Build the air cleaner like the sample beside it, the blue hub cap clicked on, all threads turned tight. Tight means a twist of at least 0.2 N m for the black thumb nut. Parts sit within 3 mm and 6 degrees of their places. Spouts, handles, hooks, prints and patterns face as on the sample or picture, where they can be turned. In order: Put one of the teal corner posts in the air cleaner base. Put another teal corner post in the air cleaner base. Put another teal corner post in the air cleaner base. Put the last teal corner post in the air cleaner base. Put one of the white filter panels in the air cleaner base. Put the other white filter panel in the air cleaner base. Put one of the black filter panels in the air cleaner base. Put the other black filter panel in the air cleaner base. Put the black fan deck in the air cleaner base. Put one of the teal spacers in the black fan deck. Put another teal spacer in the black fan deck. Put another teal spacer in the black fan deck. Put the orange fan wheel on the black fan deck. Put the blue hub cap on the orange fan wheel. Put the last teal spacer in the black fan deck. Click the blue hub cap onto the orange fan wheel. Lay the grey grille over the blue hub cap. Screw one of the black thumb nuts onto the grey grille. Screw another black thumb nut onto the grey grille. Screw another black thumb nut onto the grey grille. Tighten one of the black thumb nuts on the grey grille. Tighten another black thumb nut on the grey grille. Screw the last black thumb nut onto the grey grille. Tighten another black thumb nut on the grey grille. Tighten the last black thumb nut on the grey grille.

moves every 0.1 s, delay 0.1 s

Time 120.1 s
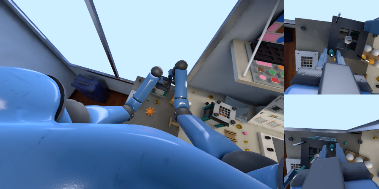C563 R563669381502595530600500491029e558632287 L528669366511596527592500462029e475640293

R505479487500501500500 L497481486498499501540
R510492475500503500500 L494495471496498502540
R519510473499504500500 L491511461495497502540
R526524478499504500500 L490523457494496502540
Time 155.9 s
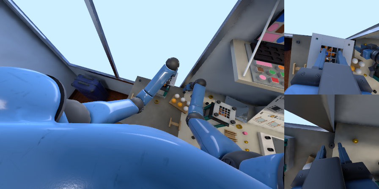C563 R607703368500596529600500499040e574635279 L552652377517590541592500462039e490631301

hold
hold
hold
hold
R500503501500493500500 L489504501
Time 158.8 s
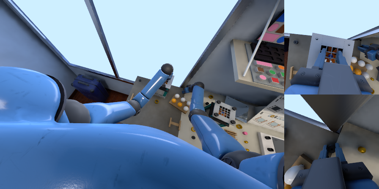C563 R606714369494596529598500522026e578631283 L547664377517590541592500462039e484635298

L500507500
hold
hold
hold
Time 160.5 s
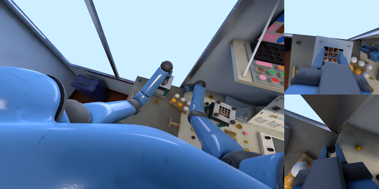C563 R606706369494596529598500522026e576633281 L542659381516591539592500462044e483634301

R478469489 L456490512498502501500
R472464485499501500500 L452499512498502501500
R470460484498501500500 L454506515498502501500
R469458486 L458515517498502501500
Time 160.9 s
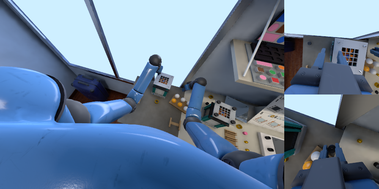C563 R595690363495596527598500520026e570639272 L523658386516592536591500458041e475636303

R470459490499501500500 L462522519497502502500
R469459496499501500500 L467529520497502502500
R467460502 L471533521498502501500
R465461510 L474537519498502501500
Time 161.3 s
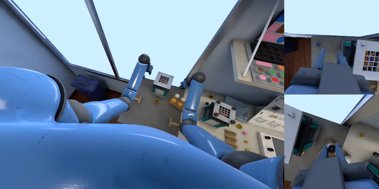C563 R581672360496596526598499519026e564640271 L507670395516594531589500455041e468636305

R464464516 L476538517498501501500
R464468523 L479541514498501501500
R464473529501501501500 L481543512499502502500
R465478534 L484541509499502502500
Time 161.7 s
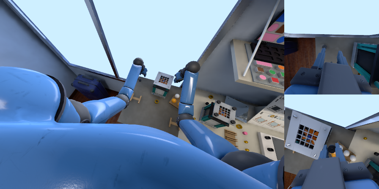C563 R566658370495596527598500518026e560635282 L498689401515595528588500453041e465635309

R466484537501500500500 L487537506498502501500
R466489539502499500500 L490528504
R465495538 L493519502500501501500
R465501533 L497509501
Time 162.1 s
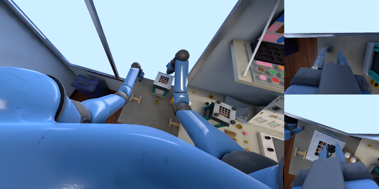C563 R550653386495596528598500519026e554625295 L493702403514596525587500451041e464633312

R467506525 L499503500500500500500
R474508512 L500500499
R483508501
R491506497
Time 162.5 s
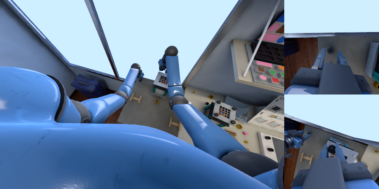C563 R538656392495596528598499519026e549621299 L493703403514596525587500451041e464633312

R497502497501500501500
hold
hold
hold
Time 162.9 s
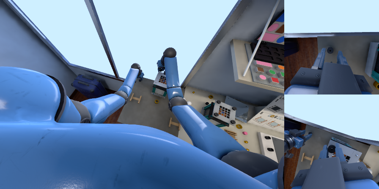C563 R537657392494596529598500519026e548622298 L493703404514596525587500451041e464633312

R501510501 L499506502500503500500
R501518501 L499512503500505500500
R501516500 L499517502500504500500
R501509500 L500519501
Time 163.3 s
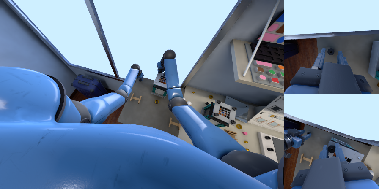C563 R538662392494596529598500519026e549623298 L492708404515596524585500447041e464631315

R500507500 L500517500
R500507500 L500513499
L500506499
hold
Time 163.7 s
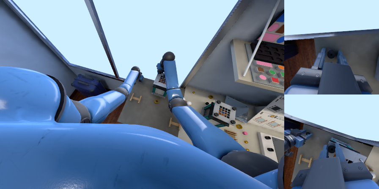C563 R538665393494596529598500519026e549623298 L493713405515596525584500446041e465629317

L500501500
L500501500500500500460
hold
hold
hold
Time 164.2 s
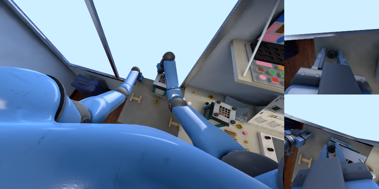C563 R538665393494596529598500519026e549623298 L492714404515596525584500446041e465629317

hold
hold
hold
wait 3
L501500501
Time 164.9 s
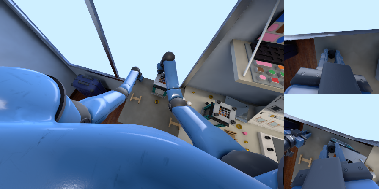C563 R538665393494596529598500519026e549623298 L492713404515596525584500446025e465629317

hold
L500501501
hold
hold
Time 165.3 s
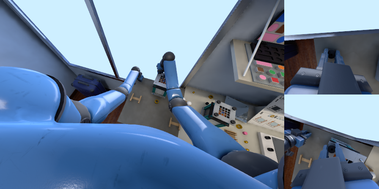C563 R538665393494596529598500519026e549623298 L493713405516596525584500446025e465629318

R501502500500500500512
hold
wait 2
R500500500
hold
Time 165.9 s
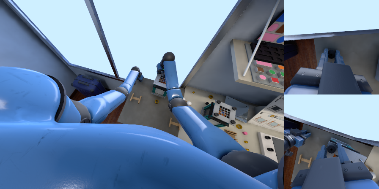C563 R538665393494596529598500519038e549623297 L492713405515596525584500446025e465629318

hold
hold
R500492500 L500495500
R501483498500500500503 L500488500
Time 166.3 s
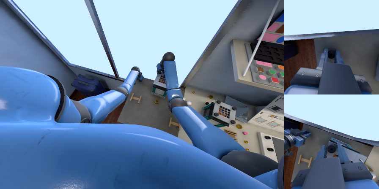C563 R538664392494596529598500519038e549623297 L492713405515596525584500446025e465629317

R504480486 L501480500
R510482471 L501475499
R522488464499500499500 L504474498500499500500
R533494462 L509475497500498500500
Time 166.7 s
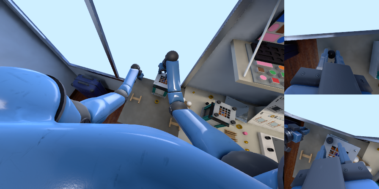C563 R543656382495596529598499519041e551629291 L493703404515596525585500447025e465632314

R539500463 L517478494500497500500
R541504465500500501500 L523482492500497500500
R541507466 L522487493500498500500
R539510465500500500500 L517491494500498500500
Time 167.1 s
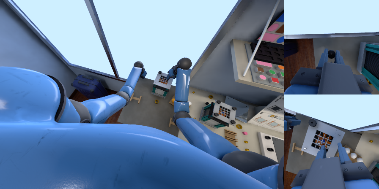C563 R560658367494596529598500519041e558637279 L501695402514596526587500450025e467633311

R535514464 L509495497
R530519462
R521526462
R511530464
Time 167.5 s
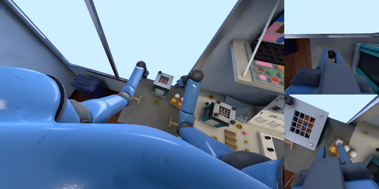C563 R574666351494595529598500519041e561644263 L504694401514596526587500451025e468633311

R501528471
R495522480
R495513490
hold
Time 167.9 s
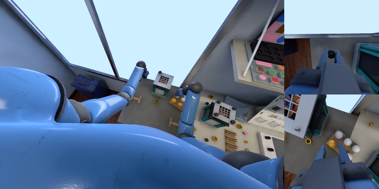C563 R573676342495596529598500519041e559647252 L504694401514596526587500451025e468633311

R499500500 L500500500
hold
hold
hold
L500499499
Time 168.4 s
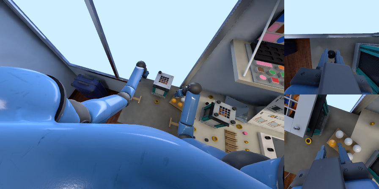C563 R573676341495596529598500519041e559647251 L504694401514596526587500451025e468633311

hold
L500499499
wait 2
B499499501
B492499511
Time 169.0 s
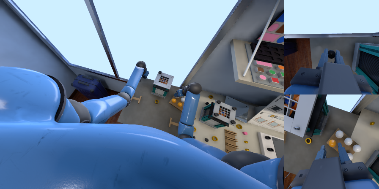C563 R573676341495596529598500519041e559647251 L504694401514596526587500451025e468633310

B479500529
B467500544
B462499548
B467499542
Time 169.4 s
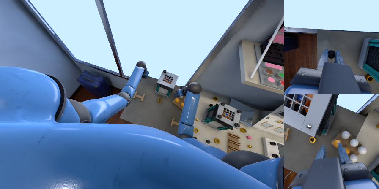C563 R573676341494596528598500519041e557647249 L503694400514596525587500451025e465633306

L499498498 B480500527
hold
hold
hold
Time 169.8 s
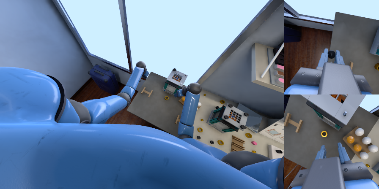C562 R574675343495595530598499519041e560647254 L504693402515595527587500451025e470634313

hold
hold
hold
hold
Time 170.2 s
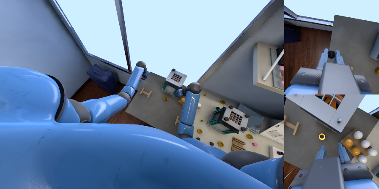C563 R573676341495596529598500519041e559647251 L504694400514596525587500451025e468633310

hold
hold
hold
R507502490499501500500 L509492496 B500500500
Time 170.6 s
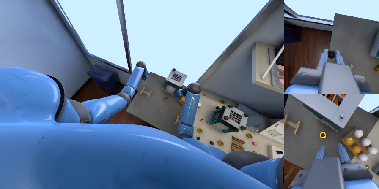C563 R573676341494596529598500519041e559647251 L504694400514596526587500451025e468633310

R515503477498502500500 L519481489
R523505465498502499500 L529472483
R529507458497502499500 L536467481
R533509457496503499500 L540466482
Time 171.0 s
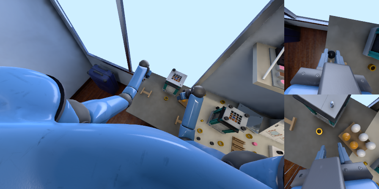C563 R582678331496596526599500516041e559648243 L514685396514596526587500451025e473634308

R533510458495504499500 L541466482
R532510458495503499500 L540467482
R531509457496503499500 L539467482
R531509456496503499500 L540468481500499500500
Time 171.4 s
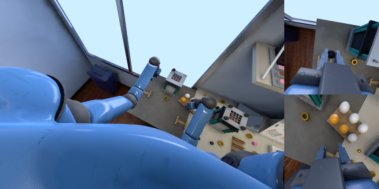C563 R595682312498598520599500512041e555649235 L531670388514596526587501452025e481631307

R532509456496503499500 L541469480
R533510457495503500500 L540473480
R533511457495504500500 L538479482
R532511458495504499500 L528492488
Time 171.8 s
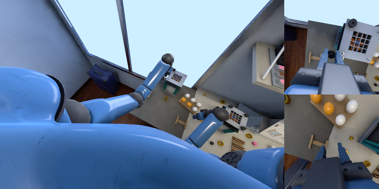C563 R610686293498599515600501507041e553649233 L549657380514596526588501452025e492626308

R531512457495503499500 L516502493
R531512457496503499500 L507505496
R531512458496503499500
R532513458495503499500
